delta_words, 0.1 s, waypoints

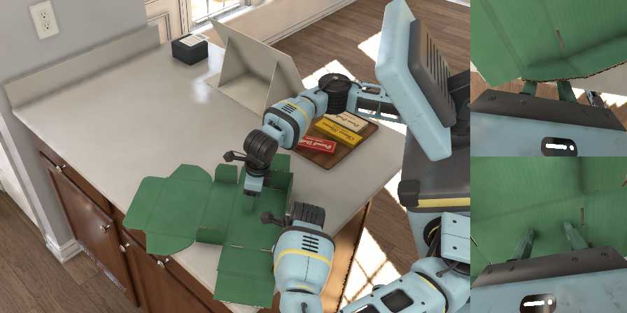R 42 954 887, -10 99 2, 18 0 98, 60. L 121 948 662, -15 98 14, 72 1 70, 35. Base. Camera 969, 0 66 75, 100 0 0

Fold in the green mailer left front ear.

R right 1 down 9 tipright 1 L left 13 away 7 cw 34 open 33 B501500500
